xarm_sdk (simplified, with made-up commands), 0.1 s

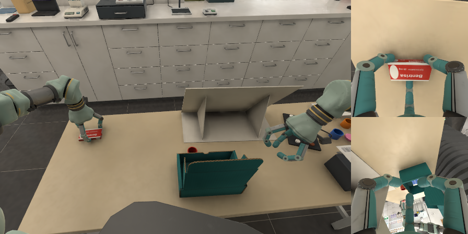R 494 -221 139, -22 45 -86, -82 39 42, 36, tips 0 -26 133, 23 13 132, -22 13 132. L 501 515 15, -3 -1 -100, 79 -61 -2, 72, tips 0 43 146, 39 -21 146, -39 -23 147. Base. Camera 105 20 622, 68 16 -72, 23 -97 0
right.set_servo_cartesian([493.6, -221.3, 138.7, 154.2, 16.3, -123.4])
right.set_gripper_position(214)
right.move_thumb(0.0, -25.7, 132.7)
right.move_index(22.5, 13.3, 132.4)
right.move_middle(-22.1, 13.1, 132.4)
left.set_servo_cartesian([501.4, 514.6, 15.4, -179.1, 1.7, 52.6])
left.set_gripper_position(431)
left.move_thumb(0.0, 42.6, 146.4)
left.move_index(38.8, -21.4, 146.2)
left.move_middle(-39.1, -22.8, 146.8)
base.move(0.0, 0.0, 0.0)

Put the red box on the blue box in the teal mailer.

right.set_servo_cartesian([493.8, -221.3, 138.8, 154.2, 16.3, -123.4])
right.set_gripper_position(216)
right.move_thumb(0.0, -26.2, 132.7)
right.move_index(22.4, 13.2, 132.3)
right.move_middle(-22.3, 13.3, 132.5)
left.set_servo_cartesian([501.5, 514.4, 14.7, -179.2, 1.9, 52.6])
left.set_gripper_position(70)
left.move_thumb(0.0, 16.6, 138.4)
left.move_index(7.8, -5.4, 135.2)
left.move_middle(-6.1, -2.8, 132.9)
base.move(0.0, 0.1, 0.0)
